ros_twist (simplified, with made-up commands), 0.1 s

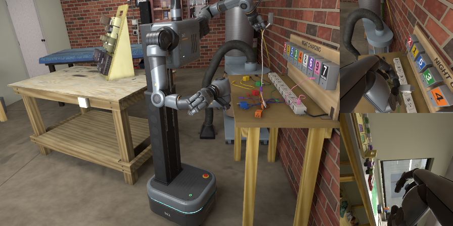R 385 -487 1056, -59 -65 -49, 45 -76 47, 16, tips 17 24 107, 26 69 109, 6 44 75, -13 40 67. L 419 471 1273, 67 3 -74, 40 -85 33, 0, tips 15 -37 108, 24 -49 109, 6 -45 63, -14 -43 56. Base. Camera 843 -1242 1438, -54 75 -39, 83 56 -8

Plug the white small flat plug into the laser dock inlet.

right_twist: {linear: {x: 0.000, y: 0.000, z: 0.000}, angular: {x: 0.00, y: 0.00, z: 0.00}}
right_gripper: {position: 0.016}
right_thumb: {thumb_x: 0.000, thumb_y: 0.000, thumb_z: 0.000}
right_index: {index_x: 0.000, index_y: 0.000, index_z: 0.000}
right_middle: {middle_x: 0.000, middle_y: 0.000, middle_z: 0.000}
right_ring: {ring_x: 0.000, ring_y: 0.000, ring_z: 0.000}
left_twist: {linear: {x: 0.062, y: -0.123, z: -0.145}, angular: {x: 0.01, y: 0.18, z: 0.19}}
left_gripper: {position: 0.000}
left_thumb: {thumb_x: 0.000, thumb_y: 0.000, thumb_z: 0.000}
left_index: {index_x: 0.000, index_y: 0.000, index_z: 0.000}
left_middle: {middle_x: 0.000, middle_y: 0.000, middle_z: 0.000}
left_ring: {ring_x: 0.000, ring_y: 0.000, ring_z: 0.000}
cmd_vel: {linear: {x: 0.000, y: 0.000}, angular: {z: 0.00}}
